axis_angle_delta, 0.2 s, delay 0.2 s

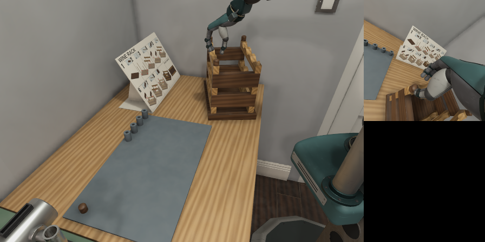R 483 387 1087, 0 0 -100, 75 66 0, 36, tips 15 21 124, 21 72 125, 4 72 125. Base. Camera -383 587 1403, 80 -5 -60, -9 -100 -3

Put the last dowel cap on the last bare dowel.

position: 2.7 2.5 0.8; gripper: 4.0; thumb: 0.0 -0.2 0.0; index: 0.0 0.2 0.0; middle: 0.0 0.2 0.0
